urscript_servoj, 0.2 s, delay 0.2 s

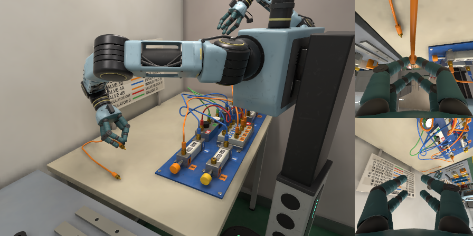R joints 123 80 -80 114 -53 86 77, 398 -229 461, 32 56 -77, -87 50 1, 26, tips 19 -21 131, 19 21 131, -19 21 131, -19 -21 131. L joints 100 54 -128 76 -64 105 -74, 372 389 125, -69 0 -73, 1 -100 -1, 8, tips 19 10 130, 19 -14 131, -19 -6 130, -19 3 130. Torso joints 774. Base. Camera -229 712 495, 65 -64 -40, -71 -71 -2
servoj([2.1403, 1.3934, -1.3922, 1.9979, -0.9232, 1.5041, 1.3353]) # right
rq_move(195) # right
set_thumb([0.019, -0.021, 0.131]) # right
set_index([0.019, 0.021, 0.131]) # right
set_middle([-0.019, 0.021, 0.131]) # right
set_ring([-0.019, -0.021, 0.131]) # right
servoj([1.7503, 0.9392, -2.2288, 1.3319, -1.1151, 1.8333, -1.2842]) # left
rq_move(237) # left
set_thumb([0.019, 0.010, 0.130]) # left
set_index([0.019, -0.014, 0.131]) # left
set_middle([-0.019, -0.006, 0.130]) # left
set_ring([-0.019, 0.003, 0.130]) # left
set_torso([0.774])
set_base([0.000, 0.000, 0.0000])

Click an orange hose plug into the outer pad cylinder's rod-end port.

servoj([2.1392, 1.3876, -1.3936, 1.9908, -0.9258, 1.5046, 1.3342]) # right
set_middle([-0.019, 0.020, 0.131]) # right
set_ring([-0.019, -0.021, 0.130]) # right
servoj([2.0780, 1.2543, -2.2083, 1.7499, -1.2654, 1.7800, -1.1256]) # left
rq_move(255) # left
set_thumb([0.019, -0.019, 0.110]) # left
set_index([0.019, 0.030, 0.095]) # left
set_middle([-0.019, 0.034, 0.094]) # left
set_ring([-0.019, -0.036, 0.092]) # left
set_torso([0.773])
set_base([0.000, 0.000, -0.0001])
